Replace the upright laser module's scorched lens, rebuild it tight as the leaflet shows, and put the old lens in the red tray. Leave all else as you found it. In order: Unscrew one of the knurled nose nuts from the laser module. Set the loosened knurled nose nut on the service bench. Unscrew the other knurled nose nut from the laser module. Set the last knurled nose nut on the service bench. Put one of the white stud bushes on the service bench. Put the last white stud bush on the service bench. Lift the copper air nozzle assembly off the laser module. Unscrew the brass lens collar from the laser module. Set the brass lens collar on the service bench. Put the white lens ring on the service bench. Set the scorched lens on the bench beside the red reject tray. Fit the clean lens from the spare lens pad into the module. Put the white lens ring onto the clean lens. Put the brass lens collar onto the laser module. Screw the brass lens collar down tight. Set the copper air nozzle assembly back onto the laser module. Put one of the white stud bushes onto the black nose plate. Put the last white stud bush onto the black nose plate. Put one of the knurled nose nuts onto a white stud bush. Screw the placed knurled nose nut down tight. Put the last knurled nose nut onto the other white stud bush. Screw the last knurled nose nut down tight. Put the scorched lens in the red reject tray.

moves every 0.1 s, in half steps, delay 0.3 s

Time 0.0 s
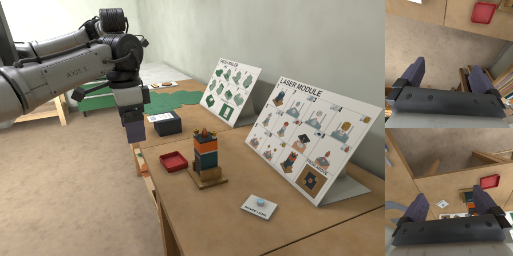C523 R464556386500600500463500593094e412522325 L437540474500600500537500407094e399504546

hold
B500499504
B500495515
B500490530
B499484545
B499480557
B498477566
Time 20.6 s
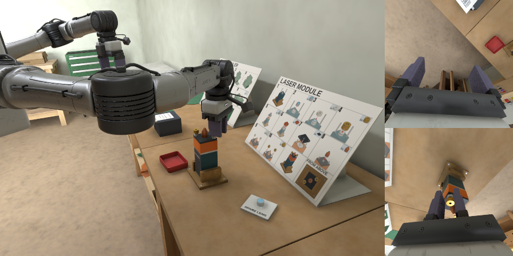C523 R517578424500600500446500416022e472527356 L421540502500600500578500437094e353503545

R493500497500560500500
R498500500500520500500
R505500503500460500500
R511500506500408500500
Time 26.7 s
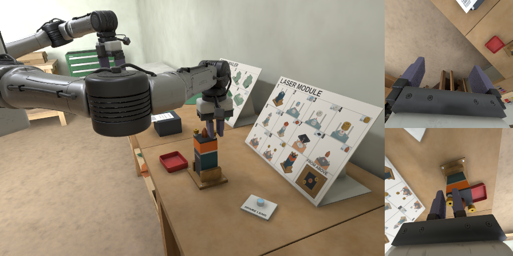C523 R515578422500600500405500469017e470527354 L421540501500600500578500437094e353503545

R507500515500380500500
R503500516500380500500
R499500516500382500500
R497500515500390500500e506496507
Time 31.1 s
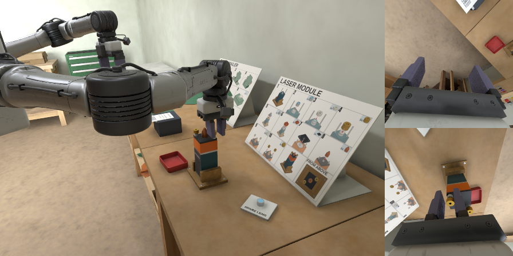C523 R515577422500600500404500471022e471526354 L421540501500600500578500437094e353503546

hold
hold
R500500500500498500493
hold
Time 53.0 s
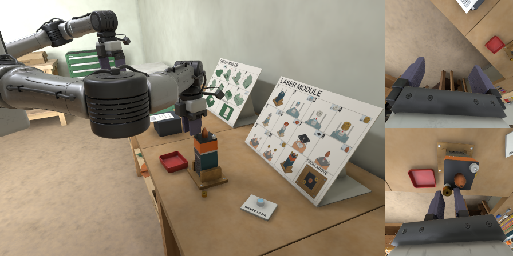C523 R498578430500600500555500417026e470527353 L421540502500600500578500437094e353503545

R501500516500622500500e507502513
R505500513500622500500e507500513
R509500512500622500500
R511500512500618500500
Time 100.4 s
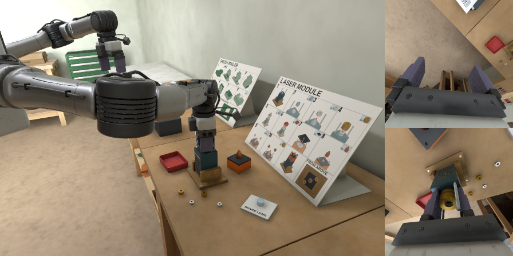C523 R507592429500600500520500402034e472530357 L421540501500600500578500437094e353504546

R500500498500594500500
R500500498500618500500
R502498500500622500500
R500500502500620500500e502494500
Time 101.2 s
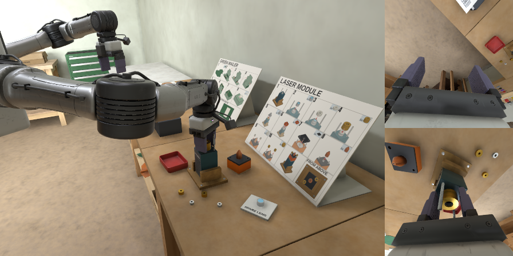C523 R507592429500600500435500424041e472530357 L421540502500600500578500437094e353504546

R500500500500500500500
R500500500500454500500
R500500500500406500500
R500500500500382500500
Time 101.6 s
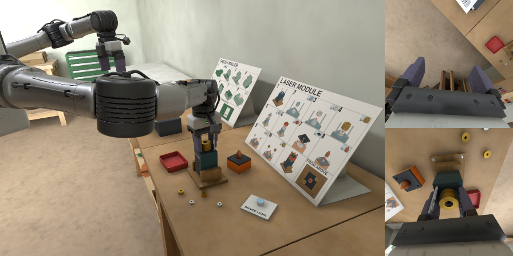C523 R508591429500600501410500457041e472529357 L421540501500600500578500437094e353504546

R500500500500378500500
R500500500500380500500
R500500500500388500500
R500500500500418500500
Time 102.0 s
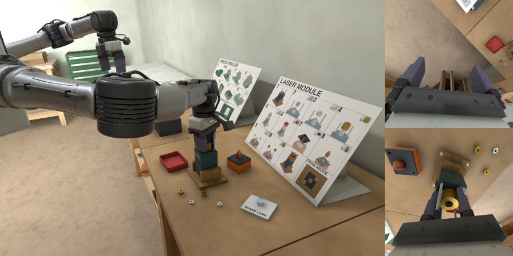C523 R507591429500600500446500416034e472530357 L421540501500600500578500437094e353504546

R500500500500452500510
R500500500500478500507
R500500500500500500500
R500500502500548500500
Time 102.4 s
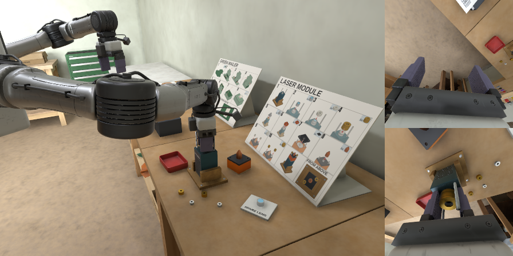C523 R507591429500600500519500402034e472530357 L421540501500600500578500437094e353504546

R500500500500594500500e502494500
R500500500500618500500
R502498500500622500500
R500500500500620500500
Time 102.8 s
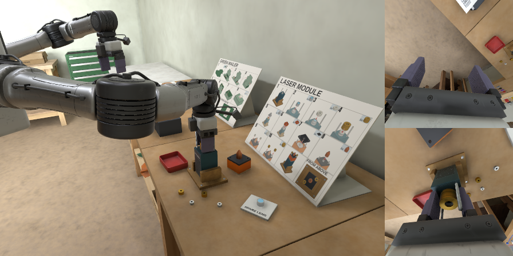C523 R507591429500600500516500401041e472530357 L421540502500600500578500437094e353504546

R500500500500612500500
R500500500500582500500
R500500500500548500485
R500500500500522500500
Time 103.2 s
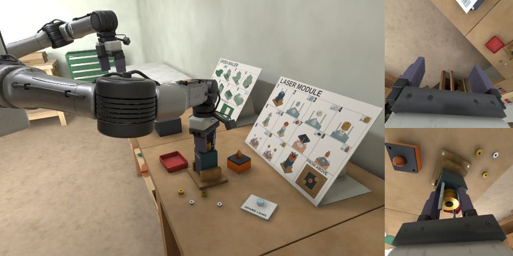C523 R508591429500600500435500424041e472530357 L421540502500600500578500437094e353504546

R500500500500500500500
R500500500500452500500
R500500500500406500500
R500500500500382500500
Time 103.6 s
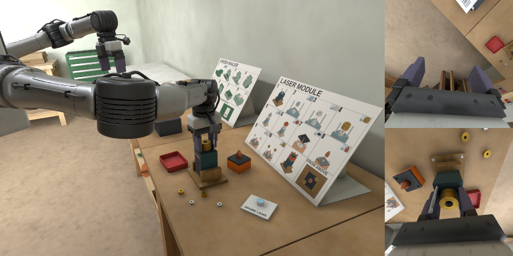C523 R508591429500600501410500457041e472530357 L421540502500600500578500437094e353504546

R500500500500378500500
R500500500500378500500e502494500
R500500500500386500500
R500500500500418500500
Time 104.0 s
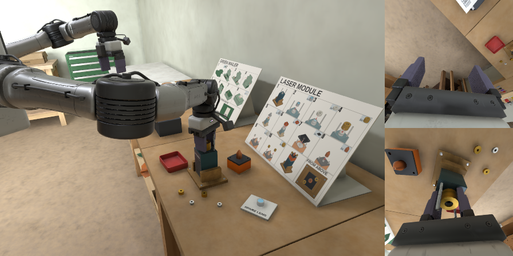C523 R507591429500600500446500416034e472530357 L421540502500600500578500437094e353504546

R500500500500454500510
R500500500500480500507
R500500500500500500500
R500500500500546500500
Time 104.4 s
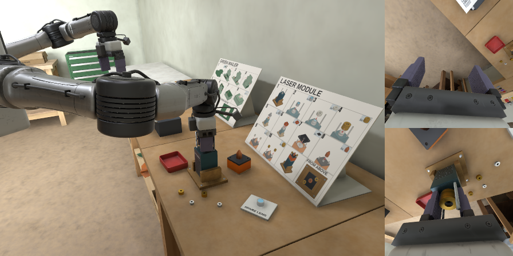C523 R507591429500600500515500401034e472529357 L421540501500600500578500437094e353504546

R500500500500594500500
R500500500500618500500
R500500502500622500500
R500500500500620500500
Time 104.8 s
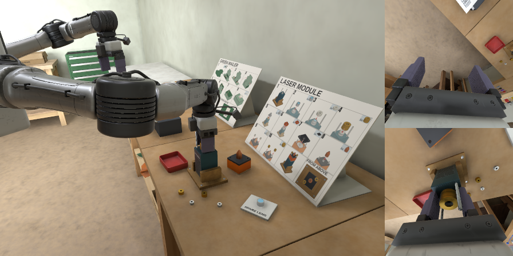C523 R507591429500600500516500401041e472529357 L421540502500600500578500437094e353504546

R500500500500612500500
R500500500500582500500
R500500500500548500485
R500500500500522500500
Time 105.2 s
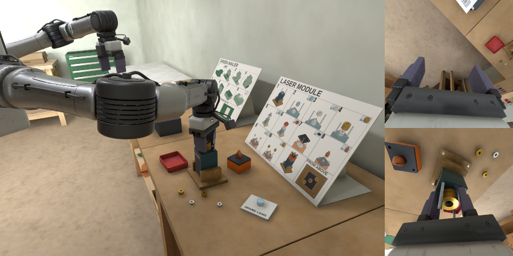C523 R507591429500600500435500424041e472530357 L421540502500600500578500437094e353504546

hold
hold
hold
R500500500
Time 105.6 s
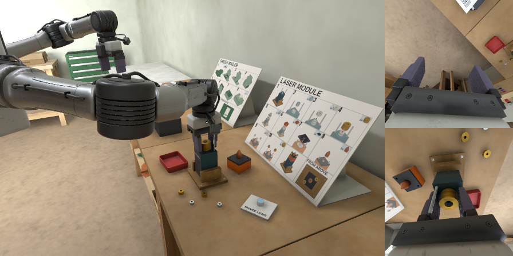C523 R507591429500600501410500457041e472530357 L421540502500600500578500437094e353504546

hold
R500500500500500500490
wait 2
R500500500500452500500e505492505
R500500500500402500500
R500500500500380500500
R500500500500378500500
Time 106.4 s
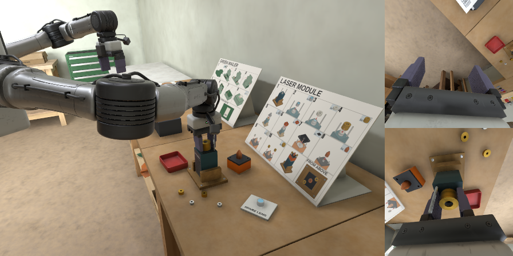C523 R507591429500600501409500458034e472530357 L421540502500600500578500437094e353504546

R500500500500378500500
R500500500500386500500
R500500500500418500500
R500500500500454500510
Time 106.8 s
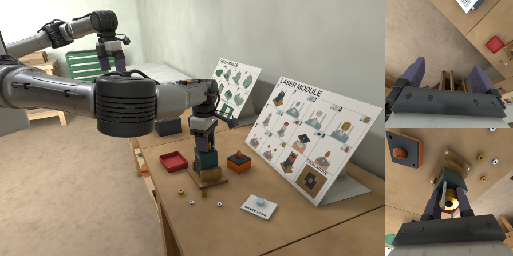C523 R507591429500600500466500406034e472529357 L421540501500600500578500437094e353504546

R500500500500480500507
R500500502500500500500
R500500502500546500500
R500500500500594500500
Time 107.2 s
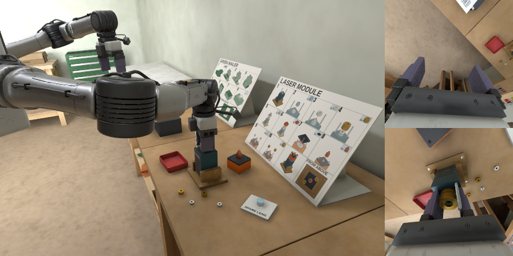C523 R507591429500600500526500403034e472530357 L421540502500600500578500437094e353504546

R500500500500618500500
R500500500500622500500
R500500500500620500500
R500500500498612500500e502494500
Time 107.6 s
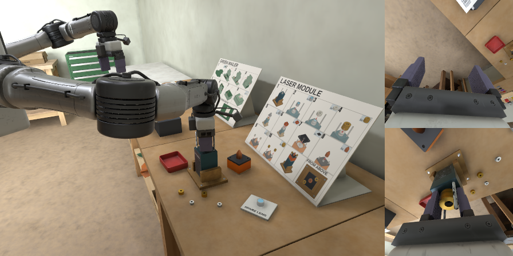C523 R507591429500600500495500400035e472530357 L421540501500600500578500437094e353504546

R500500500498582500500
R502498502500548500485
R500502500500522500500
R500502500500500500500
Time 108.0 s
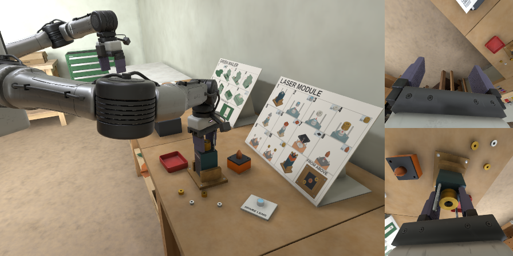C523 R507591429500600500421500438041e472530357 L421540501500600500578500437094e353504546

R500500500500452500500
R500498500500406500500
R502498500500382500500
R502500500500378500500
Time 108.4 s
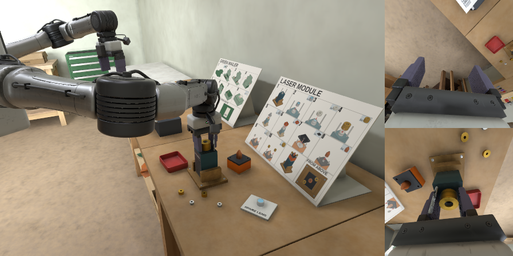C523 R507591429500600500410500456041e472529357 L421540501500600500578500437094e353504546

R502500500500380500500
R502500500500386500490
R502500500500418500500
R502500502500454500510
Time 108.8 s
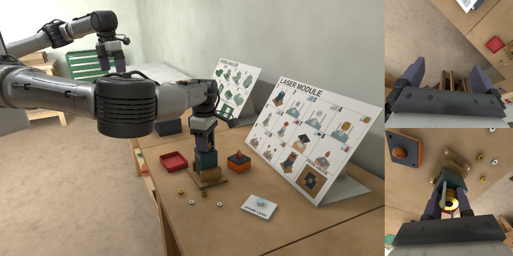C523 R507591429500600500466500406034e472530357 L421540501500600500578500437094e353504546

R502500502500478500507
R502500502500500500500
R502500502500548500500
R500500502500594500500e502494500
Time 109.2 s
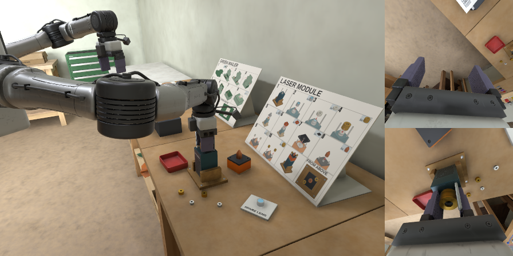C523 R507591429500600500525500403034e472530357 L421540501500600500578500437094e353504546

R500500500500618500500
R500498498500622500500
R500500498500622500500
R500500500500614500500
